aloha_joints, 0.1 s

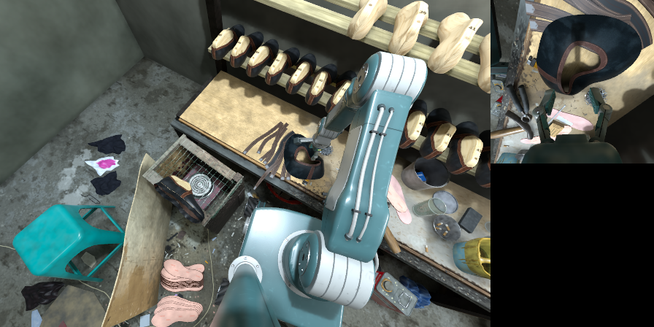R joints -1 61 105 1 14 71, 477 13 130, 0 0 -100, 94 33 0, 50. Base. Head 18 67. Camera -3 173 978, 36 12 -92, 31 -95 0
[-0.024, 1.069, 1.835, 0.020, 0.239, 1.241, 0.71, 0.000, 0.000, 0.000, 0.317, 1.176]

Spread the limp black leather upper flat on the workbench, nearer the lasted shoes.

[0.053, 1.104, 1.806, 0.016, 0.233, 1.262, 0.71, 0.000, 0.000, 0.000, 0.317, 1.176]
